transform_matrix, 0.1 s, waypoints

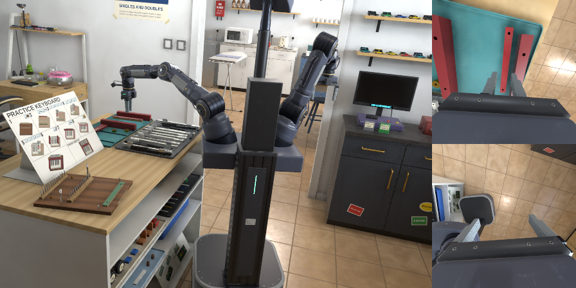R 286 -426 1108, 0 0 -100, 0 -100 0, 110. L 492 658 920, 0 -1 -100, 98 -22 1, 30. Base. Camera -1651 314 1544, 93 -8 -35, -6 -100 8
right matrix: 1.000 0.000 -0.002 0.286 0.000 -1.000 0.000 -0.426 -0.002 0.000 -1.000 1.108; gripper: 0.110
left matrix: 0.219 0.976 0.004 0.492 0.976 -0.219 -0.014 0.658 -0.013 0.007 -1.000 0.920; gripper: 0.030
base: 0.000 0.000 0.000

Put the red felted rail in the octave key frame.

right matrix: 1.000 0.000 -0.001 0.286 0.000 -1.000 0.001 -0.426 -0.001 -0.001 -1.000 1.108
left matrix: 0.221 0.975 0.004 0.488 0.975 -0.221 -0.012 0.648 -0.011 0.006 -1.000 0.920; gripper: 0.034
